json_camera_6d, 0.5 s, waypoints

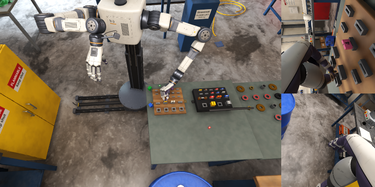R -205 -122 820, 4 50 86, -21 85 -48, 96, tips 15 -12 123, 21 106 124, 4 106 125, -13 107 122, -28 104 102. L 195 49 1222, 6 98 18, 99 -8 10, 0, tips 14 -37 124, 16 -53 126, 7 -44 65, -10 -42 57, -21 -41 52. Base. Camera 2019, -4 -50 -86
{"right": {"position": [-0.205, -0.122, 0.820], "rotation": [0.976, 0.166, -0.142, -0.215, 0.848, -0.484], "gripper": 0.096, "thumb": [0.015, -0.012, 0.123], "index": [0.021, 0.106, 0.124], "middle": [0.004, 0.106, 0.125], "ring": [-0.013, 0.107, 0.122], "little": [-0.028, 0.104, 0.102]}, "left": {"position": [0.195, 0.049, 1.222], "rotation": [-0.115, -0.168, 0.979, 0.992, -0.077, 0.103], "gripper": 0.000, "thumb": [0.014, -0.037, 0.124], "index": [0.016, -0.053, 0.126], "middle": [0.007, -0.044, 0.065], "ring": [-0.010, -0.042, 0.057], "little": [-0.021, -0.041, 0.052]}, "base": [0.000, 0.000, 0.000]}

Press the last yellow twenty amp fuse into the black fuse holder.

{"right": {"position": [-0.204, -0.122, 0.820], "rotation": [0.976, 0.166, -0.142, -0.215, 0.848, -0.484], "gripper": 0.096, "thumb": [0.015, -0.012, 0.123], "index": [0.021, 0.106, 0.124], "middle": [0.004, 0.106, 0.125], "ring": [-0.013, 0.107, 0.122], "little": [-0.028, 0.104, 0.102]}, "left": {"position": [0.195, 0.053, 1.230], "rotation": [-0.081, -0.165, 0.983, 0.994, -0.088, 0.068], "gripper": 0.000, "thumb": [0.015, -0.043, 0.122], "index": [0.017, -0.046, 0.124], "middle": [0.007, -0.044, 0.065], "ring": [-0.010, -0.042, 0.057], "little": [-0.021, -0.041, 0.052]}, "base": [0.000, 0.000, 0.000]}
